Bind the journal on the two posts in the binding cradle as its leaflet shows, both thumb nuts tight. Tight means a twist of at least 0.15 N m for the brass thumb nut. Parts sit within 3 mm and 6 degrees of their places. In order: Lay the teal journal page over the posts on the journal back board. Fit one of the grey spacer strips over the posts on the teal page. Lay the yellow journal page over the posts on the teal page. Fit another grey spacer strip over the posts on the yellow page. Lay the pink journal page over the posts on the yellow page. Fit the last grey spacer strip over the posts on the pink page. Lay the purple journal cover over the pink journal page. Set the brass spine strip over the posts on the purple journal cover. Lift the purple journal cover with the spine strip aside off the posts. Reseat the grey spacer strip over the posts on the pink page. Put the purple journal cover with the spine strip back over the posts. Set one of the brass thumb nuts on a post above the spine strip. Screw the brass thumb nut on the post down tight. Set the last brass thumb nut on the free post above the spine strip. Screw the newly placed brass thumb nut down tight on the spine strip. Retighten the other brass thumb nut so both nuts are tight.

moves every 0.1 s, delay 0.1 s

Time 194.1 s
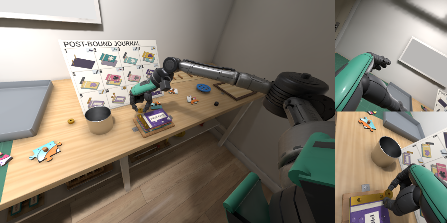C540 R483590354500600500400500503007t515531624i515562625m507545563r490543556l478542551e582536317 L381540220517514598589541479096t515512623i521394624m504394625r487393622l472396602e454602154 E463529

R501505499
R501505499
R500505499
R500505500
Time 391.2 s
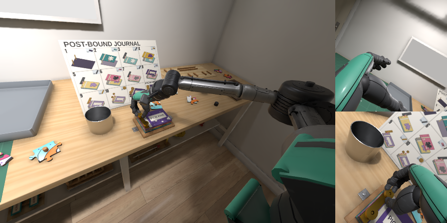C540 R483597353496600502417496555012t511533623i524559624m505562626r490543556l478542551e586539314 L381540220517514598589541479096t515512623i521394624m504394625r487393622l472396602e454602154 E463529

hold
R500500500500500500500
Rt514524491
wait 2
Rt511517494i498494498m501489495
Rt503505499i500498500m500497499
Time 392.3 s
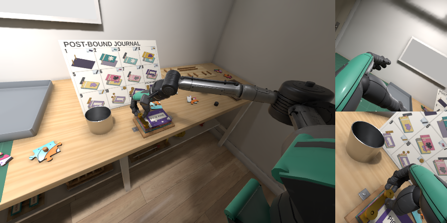C540 R483597353496600503417496555017t510531624i524562624m505564626r490543556l478542551e587539314 L381540220517514598589541479096t515512623i521394624m504394625r487393622l472396602e454602154 E463529

Rt502493500i500507500m500506500r500499502l500499501
Rt503493500i499509500m501506499r500498504l500499504
Ri499507501r500496505l500499503
Ri500502501m501501500r500498506l501499505
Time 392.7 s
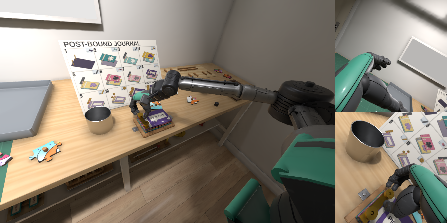C540 R483597353496600502417496555030t513525624i524570624m505570625r490542558l478541553e586539314 L381540220517514598589541479096t515512623i521394624m504394625r487393622l472396602e454602154 E463529

Rt501499500r500500504
Ri500499500r500501503l500500503
Rr500500502l500500502
Rr500500502l500500502
Rr500500502
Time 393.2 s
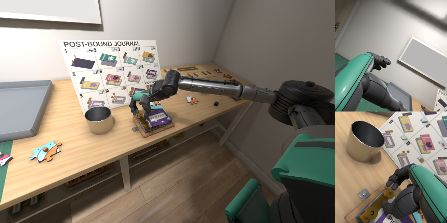C540 R483597353496600502417496555032t514523624i524570625m506570626r490540564l478540558e586539314 L381540220517514598589541479096t515512623i521394624m504394625r487393622l472396602e454602154 E463529

hold
hold
Rl501499501
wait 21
Rt501497500i500503500m500503499
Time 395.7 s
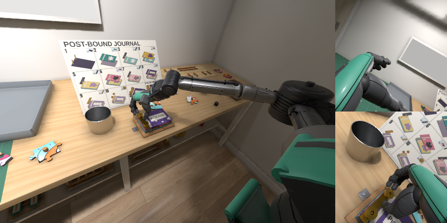C540 R483597353496600502417496555032t514523624i524570625m506570626r490541566l479539560e586539314 L381540220517514598589541479096t515512623i521394624m504394625r487393622l472396602e454602154 E463529

R500499501500501500500t501492500i500509500m500509499
Rt501487501i500514500m500514500
R499499501500501499500t500484500i500516500m500516500
Rt500488500
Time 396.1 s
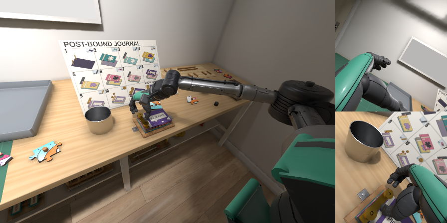C540 R483597353496600502417496556052t515514624i524581625m506581625r490541566l479539560e586539314 L381540220517514598589541479096t515512623i521394624m504394625r487393622l472396602e454602154 E463529

hold
R501500500
hold
hold
hold
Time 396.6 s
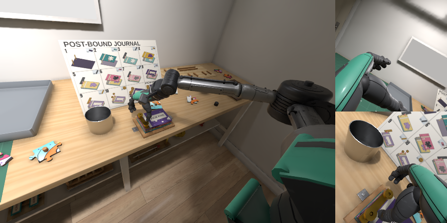C540 R483597354497600502418496556070t515504624i524589625m506589625r490541566l479539560e586539314 L381540220517514598589541479096t515512623i521394624m504394625r487393622l472396602e454602154 E463529

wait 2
R500498500
R500491500
R500481500
R505469497500503501500
R511460494501508501500
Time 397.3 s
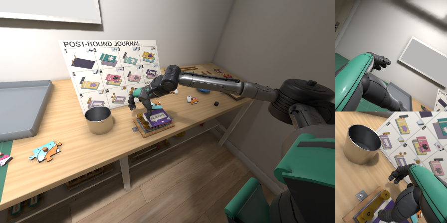C540 R483592353497600502418496557070t515504624i524589625m506589625r490541566l479539560e586539314 L381540220517514598589541479096t515512623i521394624m504394625r487393622l472396602e454602154 E463529

R518461490502513501500
R523466487502516500500
R525471486501517500500
R525473486501517501500
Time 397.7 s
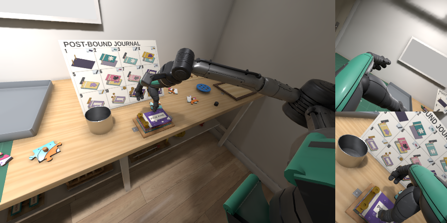C540 R491576349496600505430493571070t515504624i524589625m506589625r490541566l479539560e593536310 L381540220517514598589541479096t515512623i521394624m504394625r487393622l472396602e454602154 E463529

R521478489501514500500
R516483491501511500500
R510488495500507500500
R506493497500504500500
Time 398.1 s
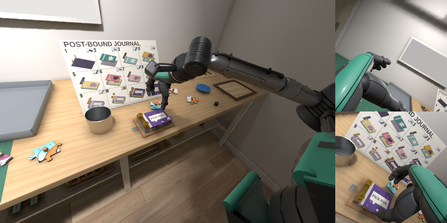C540 R499568345496600508445491583070t515504624i524589625m506589625r490541566l479539560e598535305 L381540220517514598589541479096t515512623i521394624m504394625r487393622l472396602e454602154 E463529

R503496498500502500500
hold
hold
hold
